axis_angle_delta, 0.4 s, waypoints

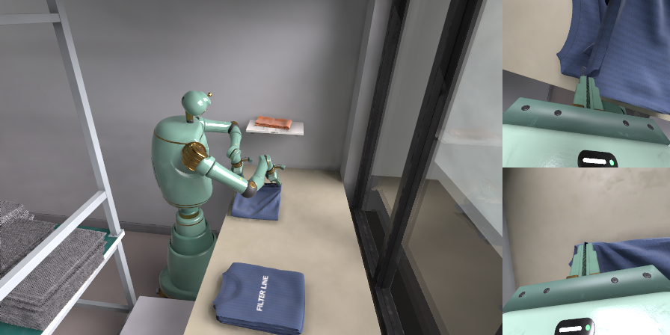R 573 -29 907, 52 11 -85, -23 -94 -26, 3. L 358 58 908, 29 6 -96, -31 -94 -15, 3. Base. Camera 6 -1559 1877, 22 86 -47, 97 -24 1

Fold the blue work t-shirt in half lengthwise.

right position: 0.1 0.4 0.1; gripper: 0.0
left position: 0.0 0.5 0.2; rotation: 0.35 -0.93 0.05 4.0; gripper: 0.6
base: 0.0 0.0 0.0
